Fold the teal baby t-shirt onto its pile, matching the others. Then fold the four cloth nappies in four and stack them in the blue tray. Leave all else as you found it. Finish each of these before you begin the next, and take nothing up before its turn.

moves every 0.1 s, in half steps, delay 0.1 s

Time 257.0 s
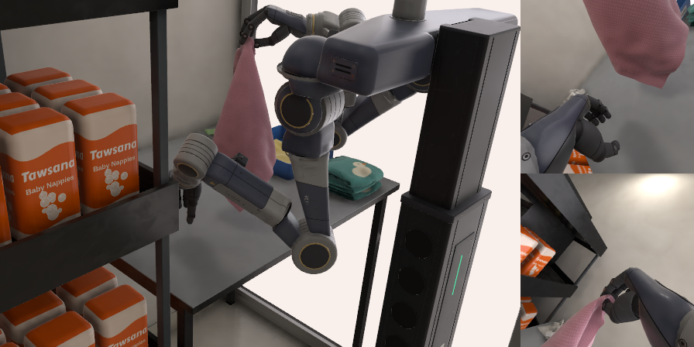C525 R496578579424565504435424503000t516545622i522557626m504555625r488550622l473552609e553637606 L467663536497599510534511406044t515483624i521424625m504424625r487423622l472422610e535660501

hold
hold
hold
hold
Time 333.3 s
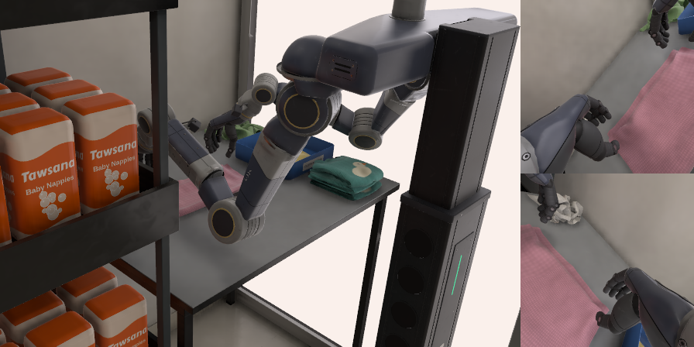C525 R480671633497600501411497546037t515522624i521573625m504574625r488575621l472577610e581643622 L438671589499600503547503412041t515481625i521425626m504425626r487425622l472423609e496654512

R493536493 L507538511
R500530496500504500500 L504530502500496500500i500499500
R502526498 L502524498t500501500
R502524498e504502500 L502524498
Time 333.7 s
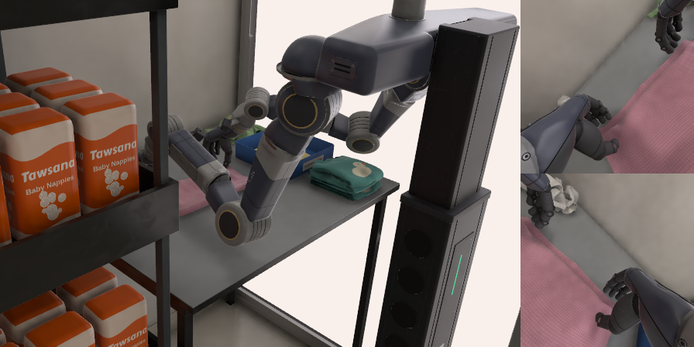C525 R478680632500600501416499554039t515520624i521574625m504573625r488574621l472576610e578644619 L439680591499600501555501416038t515479625i521427626m504426626r487426622l472424609e500655512

R502524500 L502524498
R502522500 L502524498
R502514498 L502514500
Rt500497500i500502500m500503500r500503500l500502500 L502506498t500502500i500497500m500498500r500497500l500498500
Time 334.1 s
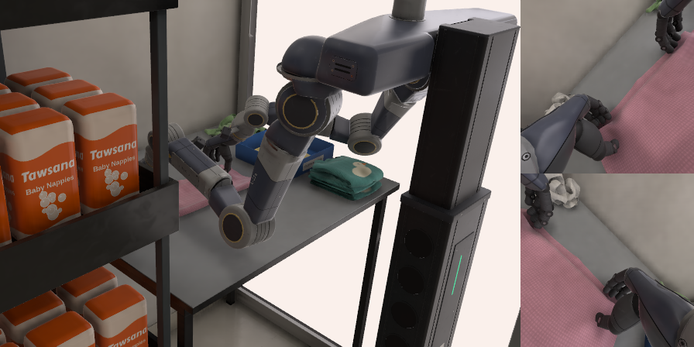C525 R478685632499600501416499555039t515520624i521574625m504573625r488574621l472576610e579645618 L439685591499600501555502416039t515480624i521427625m504426626r487426622l472424609e502656512

R504504498 L502506496t500503500
R504504496t500493500i500504500m500504500r500504500l500504500 L504506496t501505500i500496500m500496500r500496500l500496500
R506504497t500493500m500503500r500503500l500504500 L505506494t501507500i500497500m500495500r500497500l501496500
R509504495t501491501i500504500m500503500r500503500l500504500 L507506493t501508501i500497500m501494500r500497500
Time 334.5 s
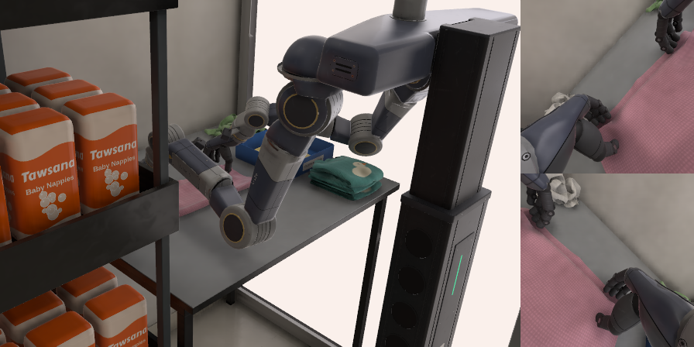C525 R479685632499600501416499555042t515519624i521576625m504576625r488577621l472578610e579645618 L439685591499600501555502416041t515480624i521424625m504425625r487423622l472422609e502656512

R509504495t501491501i500504500m500504500r500504500l500504500 L507506491t501511501i500496500m501493500r500496500l500496500
R509504495t501491500m500504500 L507506491t501511501i500496500m500494500
R509504495t501490500i500504500m500505500r500504500l500504500 L507506493t501512500i500495500r500496500l500496500
Rt500491500i500504500r500504500 L505506492t501511499r500497500l500497500
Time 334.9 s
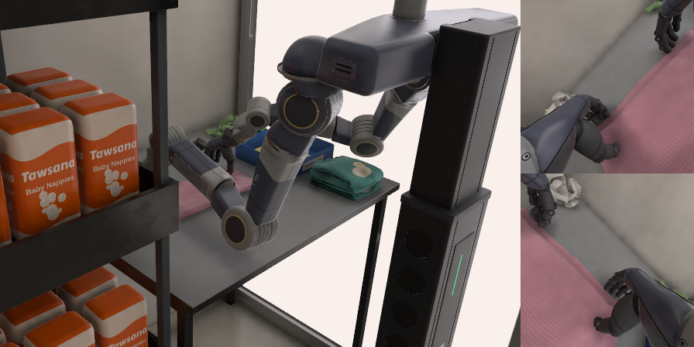C525 R480685631499600501416499555054t515512624i521581625m504581625r488581621l472584610e580646618 L440685590499600501555502416054t515487625i521420625m504417625r487419622l472416609e503657511

R506504497t500491500i500505500m500504500r500505500l501504500 L505506492t500512499i500496500m500498500r500495500l500496500
R509504495t499492499i500505500m500504500r500505500l501504499 L505506490t500511499i500495500m500496500r500495500l500496500
R509504495t498492499i500504500m500505500r500504500l501502499 L505504490t499509499m500496500r500495500
R509504495t497492499i500505500m500506500r500505500l500504499 L505504490t499509499i500495500m500495500r500495500l500496499
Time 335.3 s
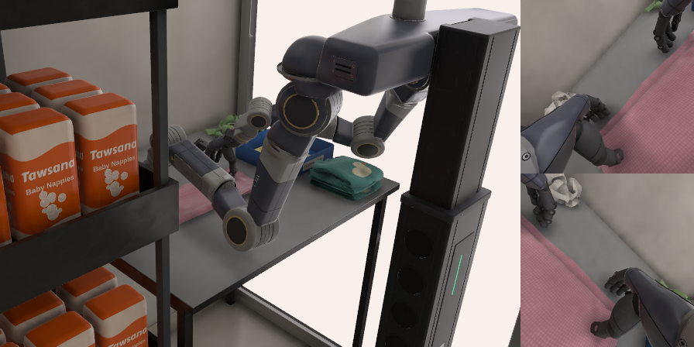C525 R481685630499600501416499555068t517503624i521586625m504586625r488587621l473589609e581647617 L441685589499600501555501416069t516498624i521414625m504414625r487413622l472411609e504657510

R509504495m500504500 L505504492t498506500i500496500
R508502497t496494499i500505500m500505500r500505500l499505498 L503504492500500500500t497506500i500495500m500495500r500495500l500495498
R508502499l500503499 L503504490
R508502499t496495500i500505500m500505500r500505500l500504498 L505504490t495504499i500495500m500495500r500495500l500496498
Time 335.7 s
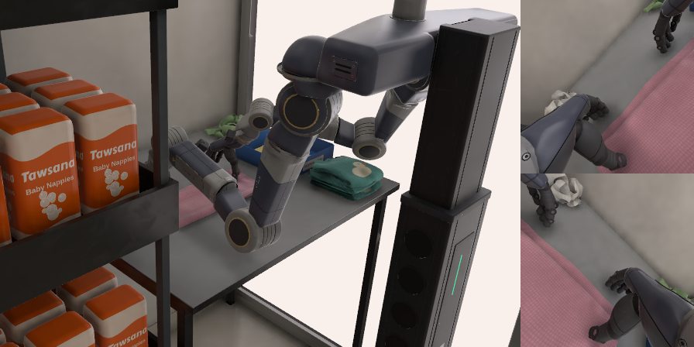C525 R482686629499600501416499555080t517496624i521591625m504591625r487592621l472593608e582647616 L442685588499600501555501416081t518505624i521409625m504409625r487408622l472407608e505657510

R508502497t497497500m500505500 L505504490m500496500
R508502497t498497500i500504500m500506500r500504500l500503499 L503504490t496504500i500495500m500494500r500495500l500496498
R508502497i500503500r500503500 L503504490t496503500m500495500
R508502497t498496499i500505500m500504500r500505500l499507497 L505504492t496503499i500496500m500494500r500496500l500496498
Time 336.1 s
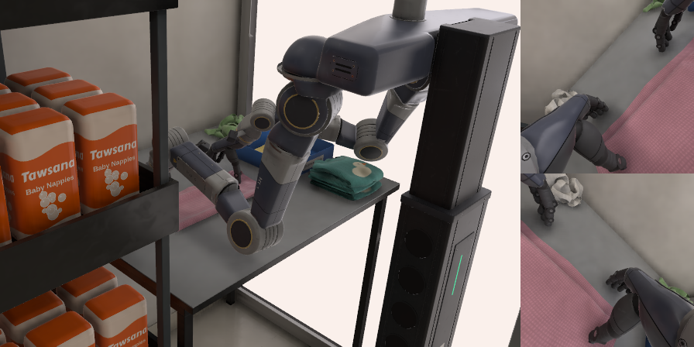C525 R483686629499600501416499555090t515492624i521597625m504598625r487597622l473594607e583648616 L442686587499600501555501416090t516508624i521403625m504403625r487403622l472403606e506658509

R508502497 L505504492m500497500
R508502497t498496499i500504500m500503500r500505500l500505498 L505504490t497504498i500496499m500497500r501495500l500496498
R506502497t498497498m500503500 L503504490m500498500
R509500495t498497498i500502499m500504500r500503500l500503499 L503502490i500497499m500498500
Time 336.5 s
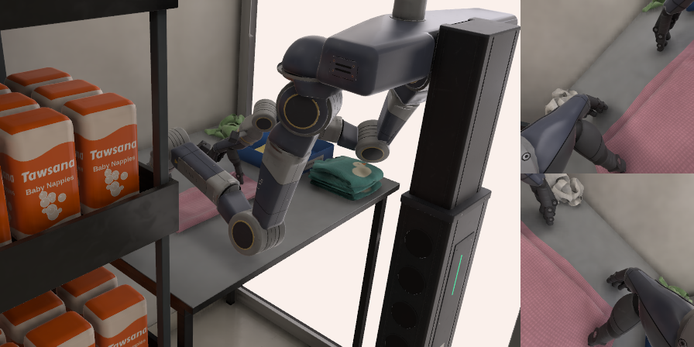C525 R484686628499600501416499555096t515489623i521603625m504602625r487602622l472601604e584649615 L443686586499600501555501416096t514510623i521399625m504397625r487398622l472399604e507658509

R509500495t499497498i500503499m500505500r500503500l499504498 L505502492t500503499i500497499m500497500r500497500l500498499
R506500497t500498499m500504500 L505502492t501501499
R504500498t501502502m500503500 Lt502500500
Rt502503502 Lt502498501
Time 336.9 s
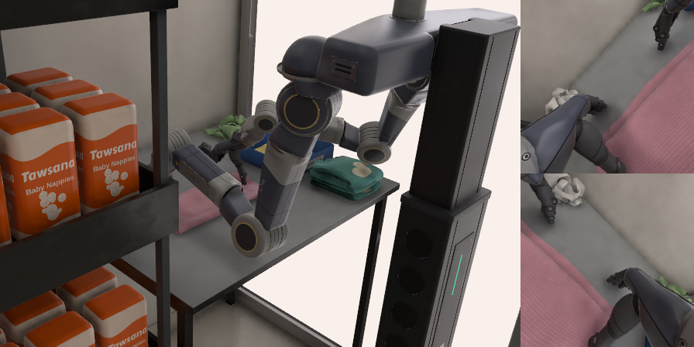C525 R485686627499600501416499555096t513486621i521604625m504607625r487606622l472605602e585650614 L444686584499600501555502416096t513514622i521395624m504393625r488393622l472396602e508658508

Rt501502502 Lt502497501
R500500498498500500500t501501501m500499500 Lt502495502
Rm500498500 Lt502494502m499502501
Rt502501500 Lt502494502
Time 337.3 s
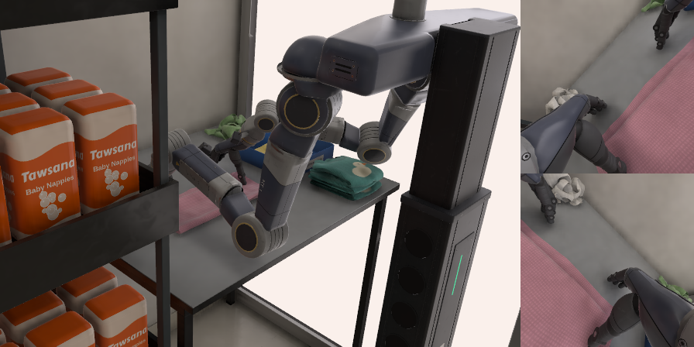C525 R485686627499600501416499555096t514487623i521606624m504608625r487607622l471605602e585649614 L444686584499600501555501416096t514512622i521394624m504392625r488393622l472395602e508658508

R502500500m500498500 Lt502494502
Lt502495501
Lt502497500m500502500
Rm500498501 Lt501498500
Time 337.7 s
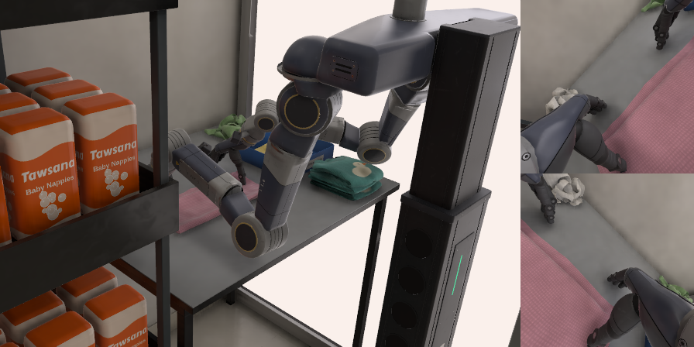C525 R485686627499600500416499554096t516488623i521606624m504607625r487607622l471605602e585649614 L444686584499600501555501416096t516509623i521394624m504393625r488393622l472395602e508658508

Lt501499500
Rt500501500
hold
Rt500502500 Lm501502500
Rt500502500
Rt500503501 Lt500499500
hold
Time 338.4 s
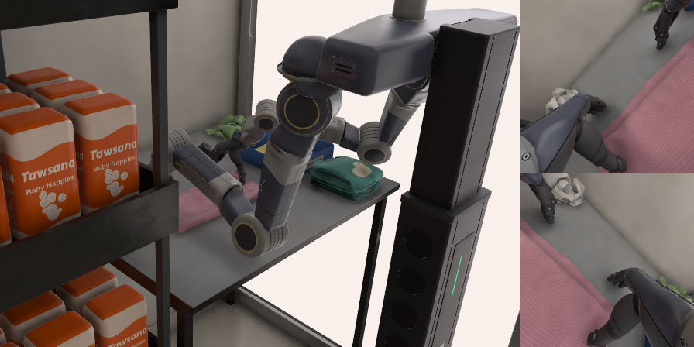C525 R485686627499600500416499555096t516490623i521606624m504606625r487607622l471605602e585650614 L444686584499600501555501416096t516509623i521394624m504394625r488393622l472395602e508658508

hold
Rt500502500
Lm500500501
Lt500498501
Rm500498500
hold
Lt500499500
Rm500499500
hold
Lm499499499
R502498498t499505502i500495501m500494500r500495500l501496502 L502500498t499494502i500505501m499505499r500505500l500504502
